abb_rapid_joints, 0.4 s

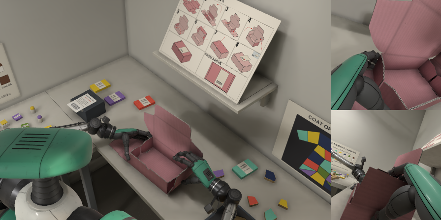R joints 35 37 -28 77 140 -69 -81, 516 -104 901, -1 87 -49, 23 48 84, 90, tips 15 -8 124, 21 97 127, 4 98 125, -13 95 122, -27 96 107. L joints 48 51 -57 87 127 -33 -3, 552 105 840, -18 -86 -47, -98 21 0, 96, tips 16 24 117, 21 -121 115, 5 -119 118, -12 -114 118, -28 -110 97. Torso joints 222. Base. Camera -201 -534 1972, 60 42 -68, 57 -82 0
T_ROB_R: MoveAbsJ [35.4,36.5,-28.1,77.3,140.1,-68.8,-81.2], vmax, fine, tool0;
T_ROB_R: g_MoveTo 89.7;
T_ROB_R: Set_thumb [14.6,-7.6,124.4];
T_ROB_R: Set_index [20.9,96.5,126.6];
T_ROB_R: Set_middle [4.0,97.6,125.4];
T_ROB_R: Set_ring [-12.7,95.1,121.8];
T_ROB_R: Set_little [-26.8,96.0,106.5];
T_ROB_L: MoveAbsJ [48.4,51.4,-57.1,86.6,127.0,-33.0,-3.2], vmax, fine, tool0;
T_ROB_L: g_MoveTo 96.0;
T_ROB_L: Set_thumb [15.7,24.2,116.6];
T_ROB_L: Set_index [21.2,-121.1,114.9];
T_ROB_L: Set_middle [4.6,-119.3,118.0];
T_ROB_L: Set_ring [-12.0,-113.8,118.0];
T_ROB_L: Set_little [-27.9,-110.4,97.3];
Set_torso [221.8];
Set_base [0.0,0.0,0.0];

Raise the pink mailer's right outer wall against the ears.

T_ROB_R: MoveAbsJ [42.8,40.1,-36.2,80.1,131.6,-66.5,-73.0], vmax, fine, tool0;
T_ROB_R: g_MoveTo 72.8;
T_ROB_R: Set_thumb [14.7,0.0,126.0];
T_ROB_R: Set_index [20.9,95.8,126.6];
T_ROB_R: Set_middle [3.9,96.9,125.4];
T_ROB_R: Set_ring [-12.7,94.9,121.8];
T_ROB_R: Set_little [-27.8,97.5,106.0];
T_ROB_L: MoveAbsJ [48.0,50.8,-56.8,85.8,127.5,-33.7,-4.3], vmax, fine, tool0;
T_ROB_L: Set_thumb [10.9,16.4,119.4];
T_ROB_L: Set_index [20.1,-116.8,116.6];
T_ROB_L: Set_middle [4.4,-112.7,120.5];
T_ROB_L: Set_ring [-11.1,-110.7,118.8];
Set_torso [222.9];
Set_base [-0.1,-0.1,0.0];
